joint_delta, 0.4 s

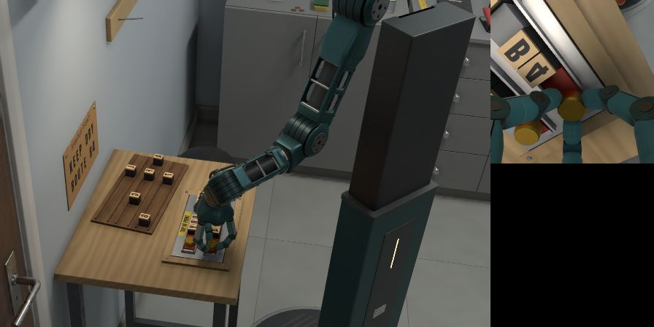R joints -96 17 73 -37 -106 -69, 106 369 36, 0 0 -100, -94 34 0, 22, tips 0 -20 151, 17 10 151, -16 9 152. Torso joints 837. Base. Camera -946 1174 1239, 62 -53 -58, -61 -79 7

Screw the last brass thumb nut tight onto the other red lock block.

R492424611476687210504t500498500i501501500m499501500 B500500500
